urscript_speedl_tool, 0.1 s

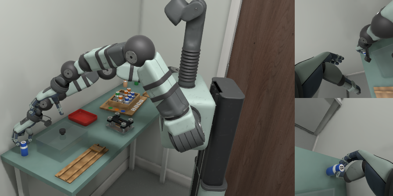R -473 762 1011, -3 100 -1, -90 -3 -44, 21, tips 13 22 104, 20 56 105, 5 57 105, -8 34 55. L -329 554 932, 0 100 0, 100 0 2, 81, tips 13 10 103, 18 -89 104, 3 -89 105, -11 -90 102. Base. Camera 825, 3 45 89, 100 -8 0

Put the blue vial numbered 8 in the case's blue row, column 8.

speedl(in_tool([0.000, 0.000, 0.000, 0.00, 0.00, 0.00]), a=5) # right
rq_move(244) # right
set_thumb([0.010, 0.074, -0.024]) # right
set_index([-0.006, -0.042, -0.014]) # right
set_middle([0.000, -0.040, -0.014]) # right
set_ring([0.000, 0.000, -0.021]) # right
speedl(in_tool([0.000, 0.000, 0.000, 0.00, 0.00, 0.00]), a=5) # left
rq_move(0) # left
set_thumb([0.000, 0.000, 0.000]) # left
set_index([0.000, 0.000, 0.000]) # left
set_middle([0.000, 0.000, 0.000]) # left
set_ring([0.000, 0.000, 0.000]) # left
set_base([0.000, 0.000, 0.00])
